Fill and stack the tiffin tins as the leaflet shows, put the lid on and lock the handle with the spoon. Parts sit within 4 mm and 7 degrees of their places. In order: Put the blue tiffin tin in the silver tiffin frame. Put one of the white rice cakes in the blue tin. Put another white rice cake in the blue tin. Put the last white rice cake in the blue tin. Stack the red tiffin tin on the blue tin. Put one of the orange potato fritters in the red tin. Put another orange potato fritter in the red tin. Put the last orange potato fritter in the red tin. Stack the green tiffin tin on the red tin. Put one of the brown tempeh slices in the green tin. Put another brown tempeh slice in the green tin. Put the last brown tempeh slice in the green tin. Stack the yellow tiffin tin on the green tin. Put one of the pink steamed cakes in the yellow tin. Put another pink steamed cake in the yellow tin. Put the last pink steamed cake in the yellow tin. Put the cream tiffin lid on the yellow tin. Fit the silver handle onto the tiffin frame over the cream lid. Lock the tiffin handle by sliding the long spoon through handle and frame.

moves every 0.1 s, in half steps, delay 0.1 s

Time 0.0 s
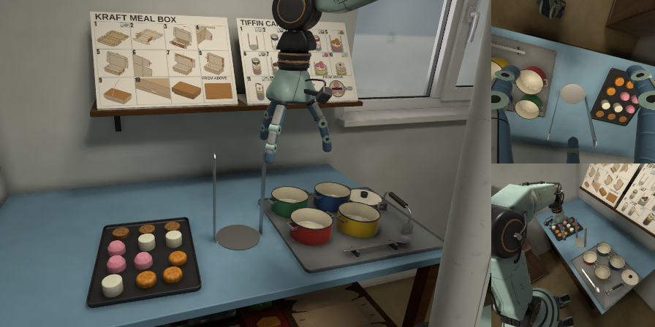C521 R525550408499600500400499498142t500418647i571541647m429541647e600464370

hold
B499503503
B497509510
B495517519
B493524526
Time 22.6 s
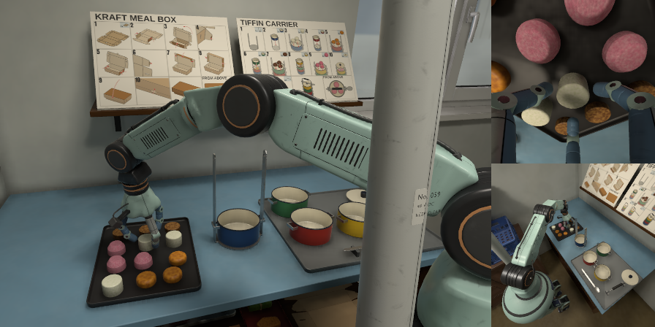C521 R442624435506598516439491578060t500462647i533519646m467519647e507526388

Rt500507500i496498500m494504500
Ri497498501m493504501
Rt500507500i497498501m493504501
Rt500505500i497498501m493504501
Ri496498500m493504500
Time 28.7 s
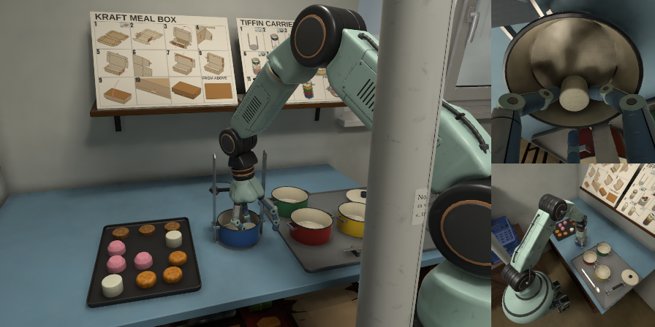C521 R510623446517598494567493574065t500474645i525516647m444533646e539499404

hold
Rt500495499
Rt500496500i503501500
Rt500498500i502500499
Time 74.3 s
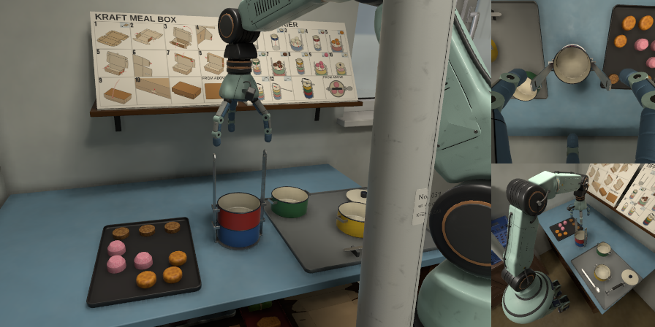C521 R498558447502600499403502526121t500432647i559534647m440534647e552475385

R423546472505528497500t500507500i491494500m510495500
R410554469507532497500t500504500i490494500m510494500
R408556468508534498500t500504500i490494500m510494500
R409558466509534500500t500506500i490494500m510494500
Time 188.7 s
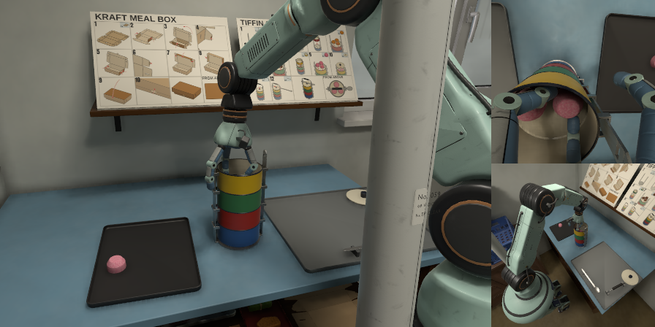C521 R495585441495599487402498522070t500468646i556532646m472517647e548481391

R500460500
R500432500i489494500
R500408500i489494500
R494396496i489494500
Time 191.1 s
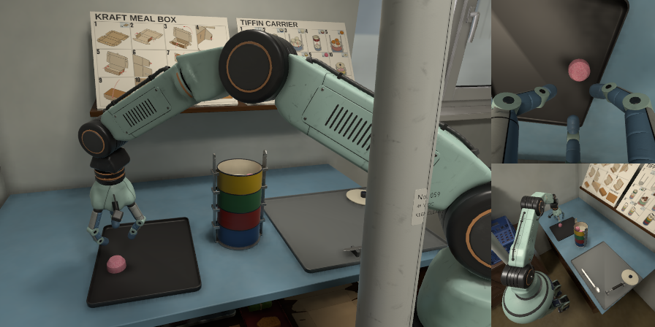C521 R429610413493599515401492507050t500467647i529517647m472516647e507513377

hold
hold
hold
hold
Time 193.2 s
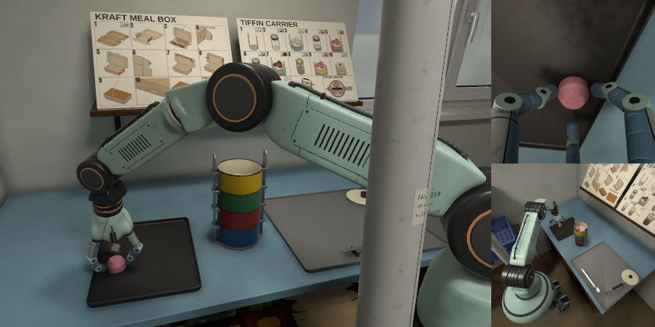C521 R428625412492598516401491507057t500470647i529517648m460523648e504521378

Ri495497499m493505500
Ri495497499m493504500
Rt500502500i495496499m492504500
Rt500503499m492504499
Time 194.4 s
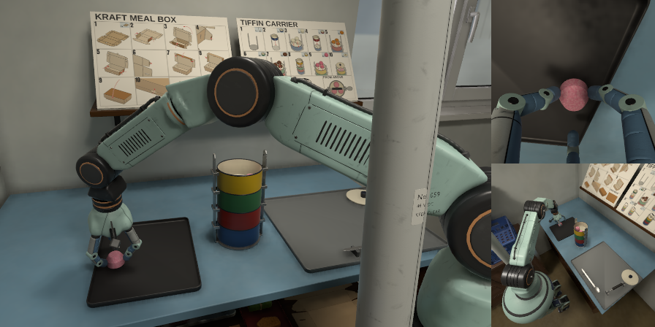C521 R428620412492598516401491507064t500473646i524516647m444532646e505516377

R528418513497502499500
R545412525
R556408535497504499500
R563406541
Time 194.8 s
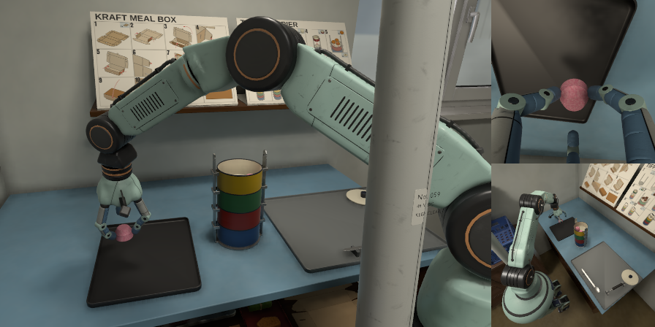C521 R437601417492599515401491508064t500474646i524516647m444532646e514502378

R570406545499506498500
R570406545499506498500
R568404545497504499500
R567406544497504499500
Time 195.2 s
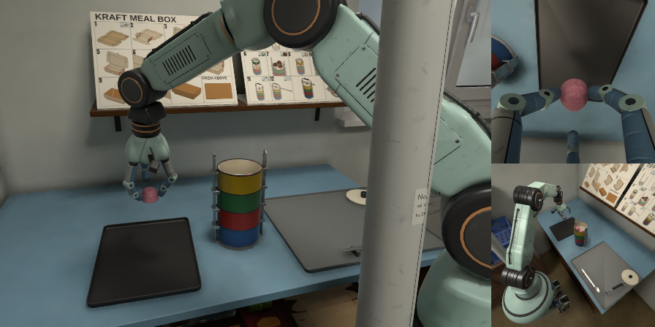C521 R452580427493599515401491512064t500474646i524516647m444532646e528487380

R570406545499506498500
R570410545499506498500
R573418547
R579436551497504499500
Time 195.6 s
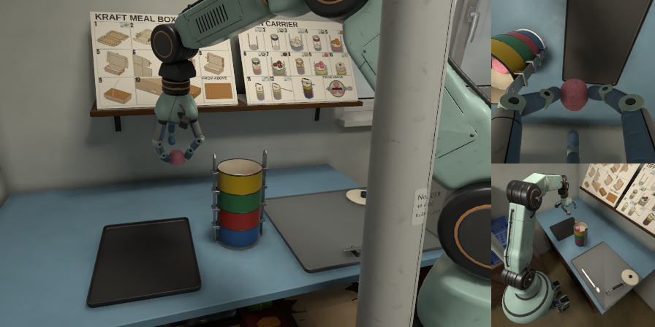C521 R467561437493599514402491515064t500474646i524516647m444532646e540478380

R589458557498506496500
R595480561499506498500
R598494562499504498500
R591498557499504498500
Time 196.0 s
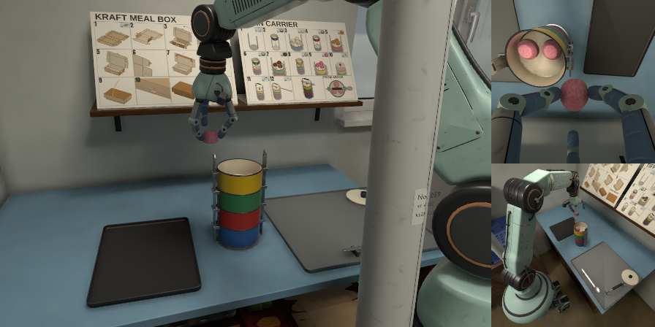C521 R487555450494599513402492519064t500474646i524516647m444532646e551474382

R569502543
R545500530499502498500
R522500514
hold
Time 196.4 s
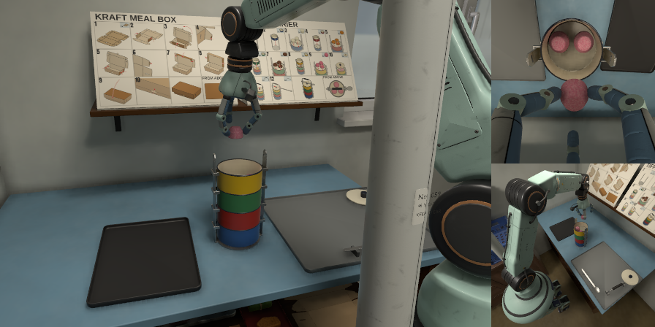C521 R498555457495599512402493520064t500474646i524516647m444532646e554474384

hold
hold
hold
R499522498
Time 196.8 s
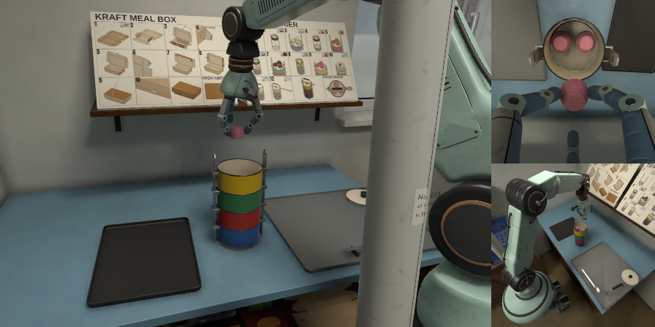C521 R498555457496599512402493520064t500474646i524516647m444532646e554474384

R498546496502500499500
R500566496503500496500
R500574496
R501572497501502497500
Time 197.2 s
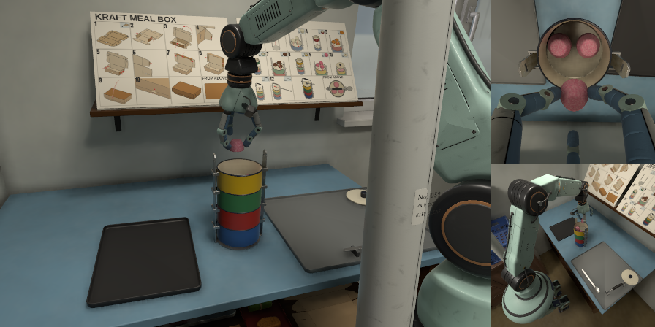C521 R498568457497599514402494520064t500474646i524516647m444532646e552476386

R501564497
R500552500
R499544503
R499538503
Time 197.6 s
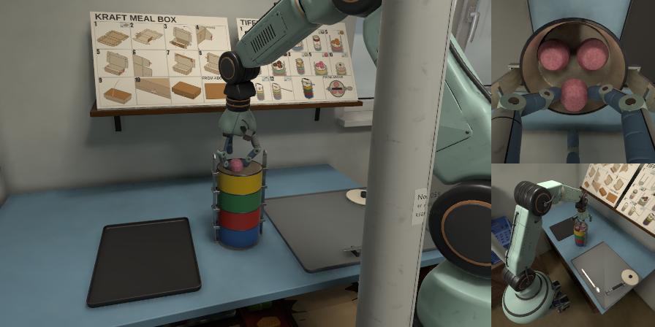C521 R498580457498599514402495521064t500474646i524516647m444532646e549479389

R499528503
R500520500
R502514499
hold
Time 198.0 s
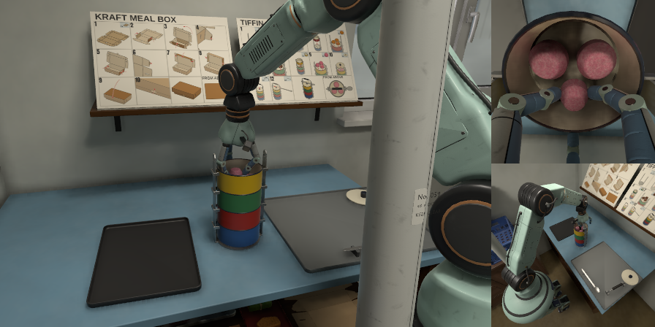C521 R498585457498599514402495521064t500474646i524515647m444532646e548480391

R500502500
R500502500
hold
Rt500495500i502501500
Rt500494500i504502500
Ri505502500
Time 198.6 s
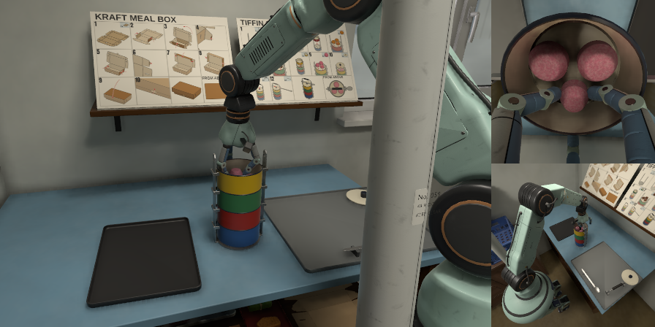C521 R498585457498599514402495521065t500472646i524516647m444532646e548481391

Rt500497500i503501500
Ri501500500
Rt500501501i499499500
Ri498498500
Rt500501500
Ri499500500
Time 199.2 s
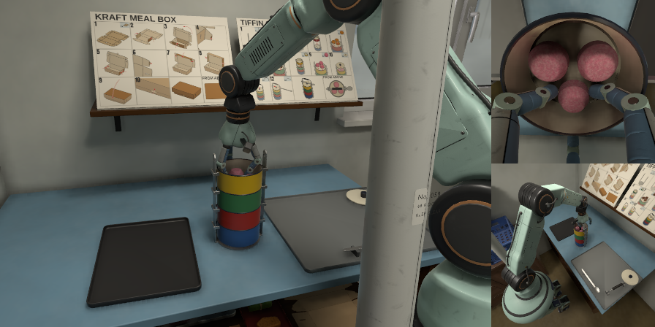C521 R498585457498599514402495521068t500469647i526516647m444532646e548481391

Ri500501500
Ri501501500
hold
Rt500499501
R500498500
R500484500
R500464500
R500438500
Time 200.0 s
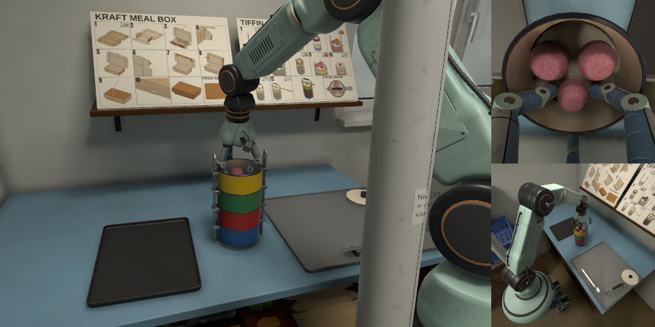C521 R498583457498599514402495521070t500468647i527516647m444532646e549479390

R500418500
R500406500
R501410497
R502432499
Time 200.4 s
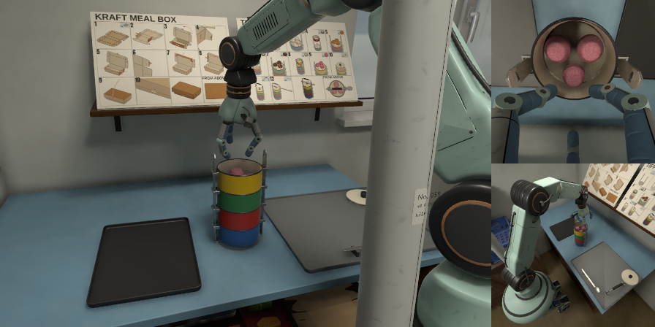C521 R498565457498599514402495521070t500468647i527516647m444532646e553475385

R500454500
R500478500
R500492500
hold
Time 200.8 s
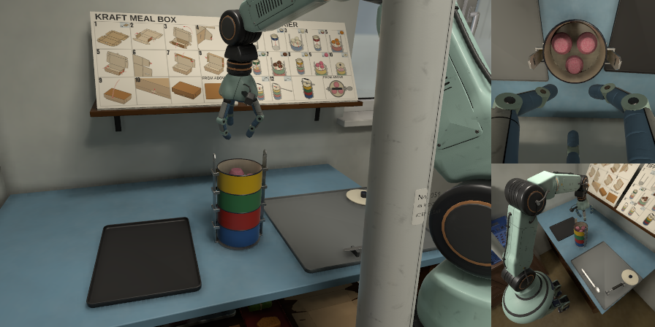C521 R498556456498599514402495521070t500468647i527516647m444532646e554473383

hold
R512508512t500502500i499499500m506496501
R529518524m512493501
R551530542497500499500
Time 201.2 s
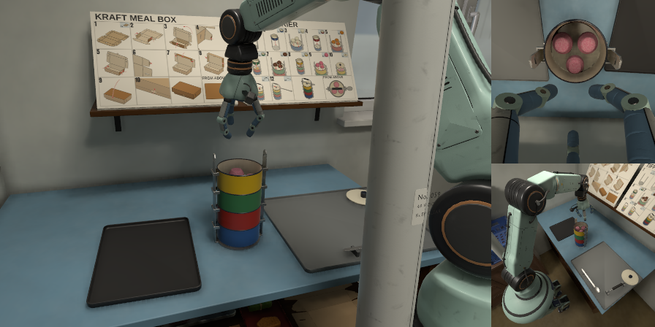C521 R500557458498599514402495521067t500469647i527516647m446531646e555474385

R569538556m510494500
R580546566497500499500m510494500
R586548570497500499500m510494500
R586548570496500500500m510494500
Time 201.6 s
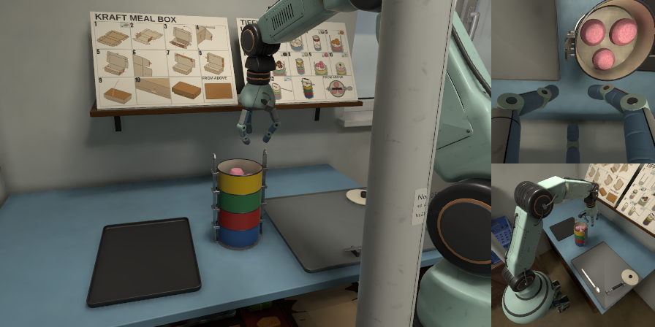C521 R515566471499599511402496521056t500470647i526516647m459523647e558478394

R585548568m511494500
R587548567497500499500i499499500m508496500
R589548562t500505498i494496497m505498498
R596550554497500499500t500500499i500499500m505497500
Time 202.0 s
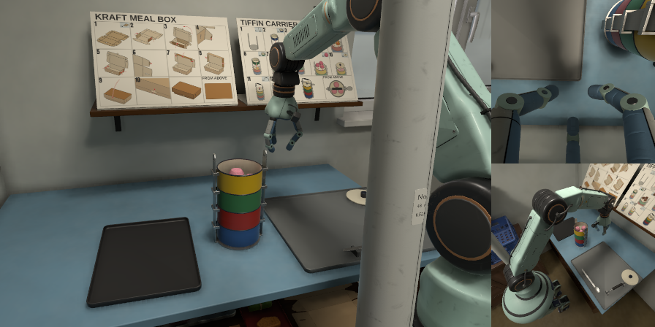C521 R534576486499600508402497521047t500470647i526515647m470517647e563486405

R602548543t500499500i501500500m503498500
R602546534497500499500
R607546529
R608548531497500499500
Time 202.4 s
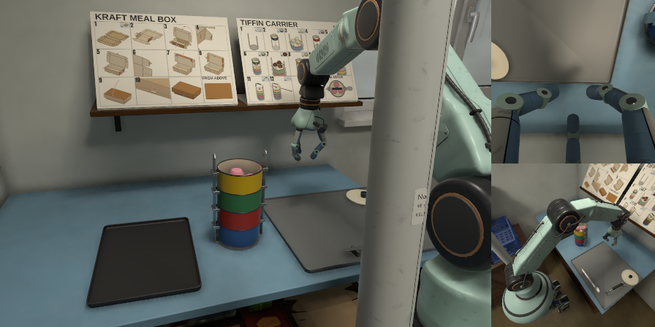C521 R556587495499600506402498521044t500470646i525514646m474515647e572493413

R605546530497500499500
R608548531497500499500
R609548530497500499500
R609548528497500499500
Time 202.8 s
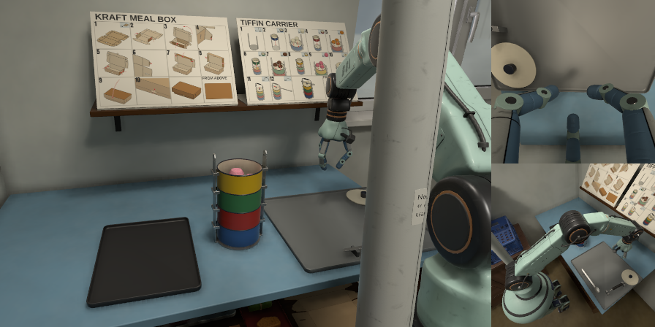C521 R579597502499600503402498521044t500470647i526515647m474515647e582503421

R605546530499500498500
R602546529499500498500
R590542526497500499500
R571532520
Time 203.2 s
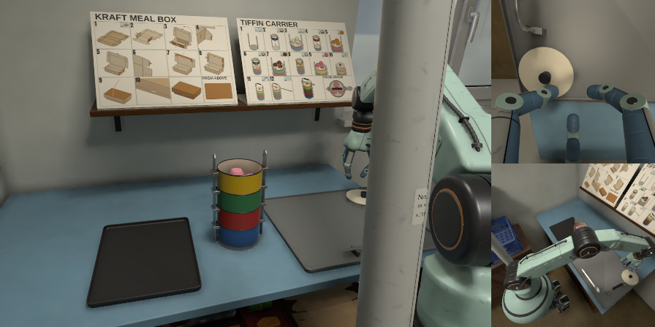C521 R602607509499600501402499521044t500470647i526515647m474515647e593518428

R546520514
R520510506
R505504502
hold
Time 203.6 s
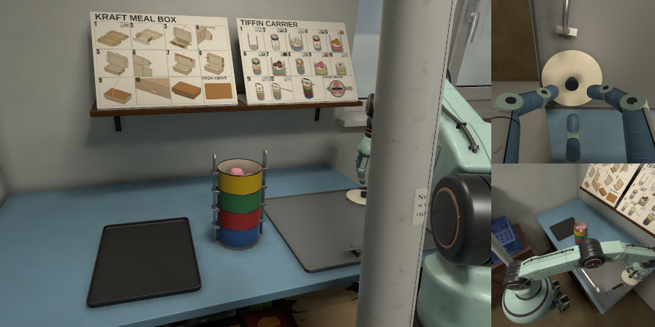C521 R610611512500600500402500521044t500470647i526515647m474515647e597523429

hold
R500514500
R501530502
R501544502499502498500
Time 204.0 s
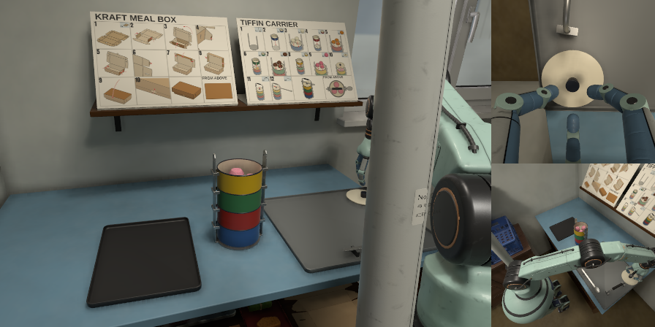C521 R610615512500600500402500521044t500470647i526515647m474515647e597525430

R501550502
R500548500500500500500
R500538500
R500520500
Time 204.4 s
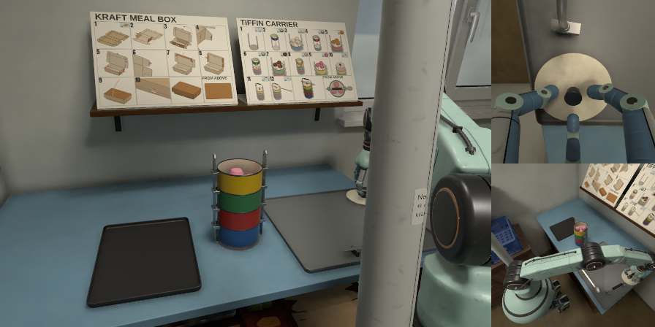C521 R610624512500600500402500521044t500470647i526515647m474515647e597531432

R500506500
hold
hold
Rt500512500i490494500m510494500
hold
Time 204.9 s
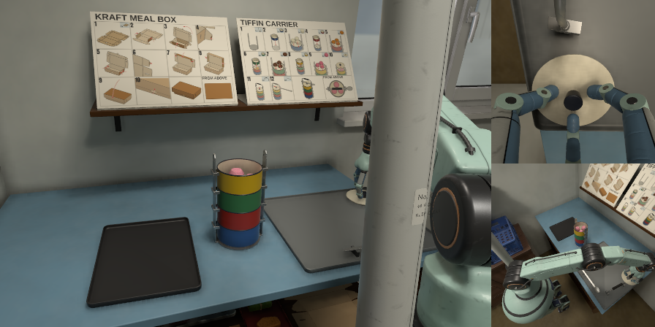C521 R610625512500600500402500521041t500472647i525514647m475514647e597532432

Rt500512500i489494500m511494500
Rt500503499i496498498m504498498
Rt500507496i491495495m509495495
Rt500512494i485491491m514492491
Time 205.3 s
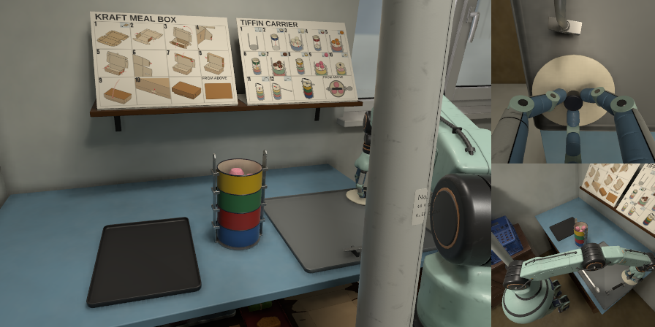C521 R610625512500600500402500521022t500481646i516510646m484509646e597532432

Rt500511495i487492493m513492493
Rm512493494
hold
hold
R497482499
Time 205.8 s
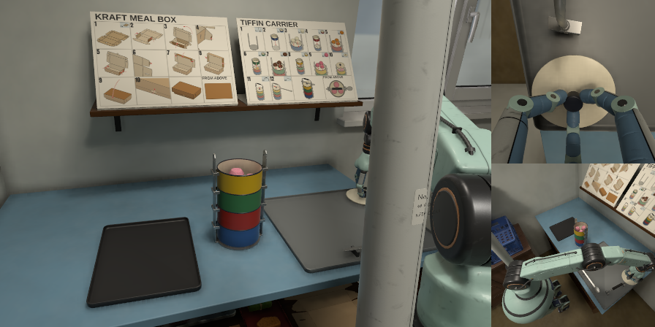C521 R610625512500600500402500521020t500483646i516509646m485509645e597532432

R493462499
R476440491
R455426484i487491493m512493494
R431422475t500512495i485490492m514492493
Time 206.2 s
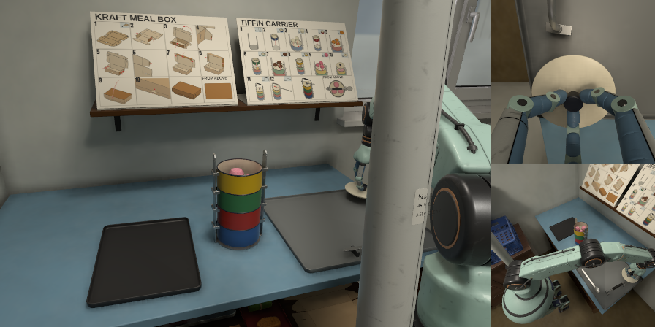C521 R605613510500600501402500521020t500483646i516509646m485509645e594521429

R411428467t500513493i483489490m516491491
R401432465t500514493i482489489m517490491
R399432464
R399434464
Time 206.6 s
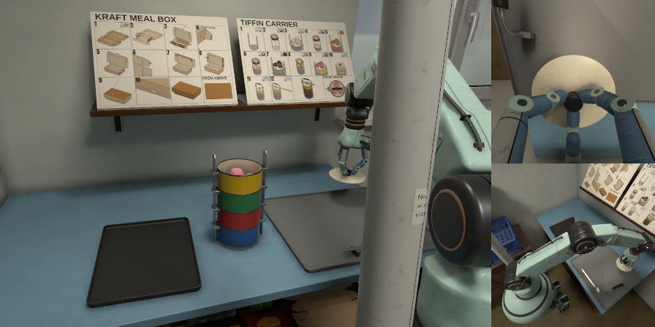C521 R585598502501600501402500521019t500483645i516509645m485509645e583503421

R401436465
R401436465
R399434464
R401434463
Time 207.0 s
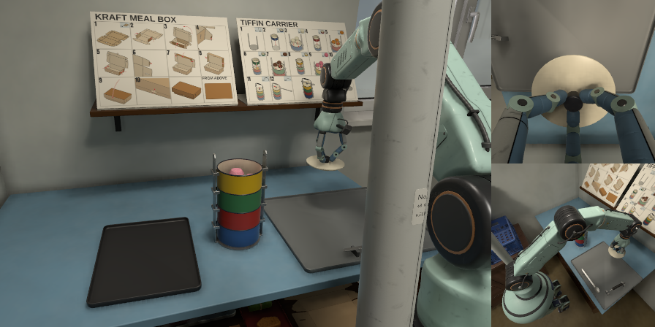C521 R563584494501600501402500521019t500483645i516509645m485509645e573492412

R401434465
R399434464
R399436464
R401436465
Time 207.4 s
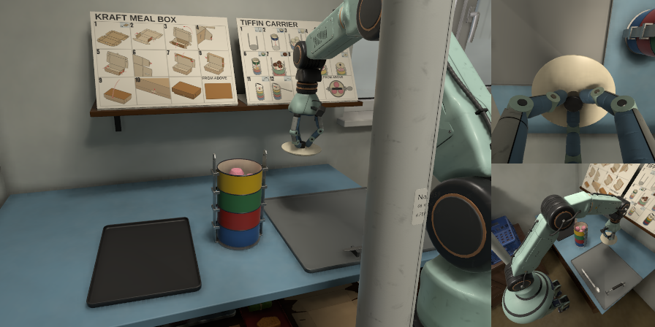C521 R542570485501600500402500521019t500483645i516509645m485509645e565485405

R400434466
R400438461
R404446457501500502500
R411462443
